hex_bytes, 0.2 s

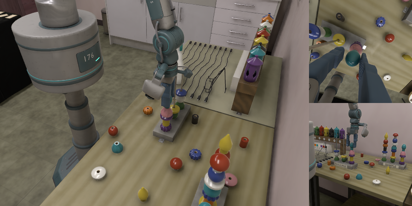R 45 546 683, 0 100 0, -32 0 -95, 44. Base. Camera 731, 0 62 78, 100 0 0

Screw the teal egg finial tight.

82880F8018028005E683A800800800
